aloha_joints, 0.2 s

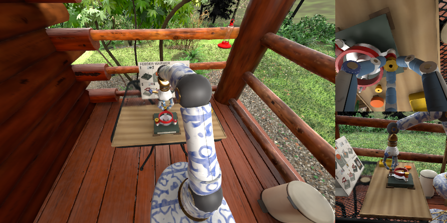R joints -8 28 -2 86 1 66 60, 557 55 844, 0 0 -100, 58 -81 0, 21, tips 0 -19 146, 15 10 146, -16 9 147. Torso joints 353. Camera 19 137 1377, 67 -12 -73, -18 -98 0
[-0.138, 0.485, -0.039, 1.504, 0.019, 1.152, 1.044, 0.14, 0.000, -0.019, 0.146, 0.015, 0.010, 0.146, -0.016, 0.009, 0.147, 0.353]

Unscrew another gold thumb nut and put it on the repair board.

[-0.063, 0.482, 0.066, 1.507, -0.033, 1.153, 0.551, 0.04, 0.000, -0.010, 0.142, 0.005, 0.002, 0.140, -0.003, 0.003, 0.141, 0.353]
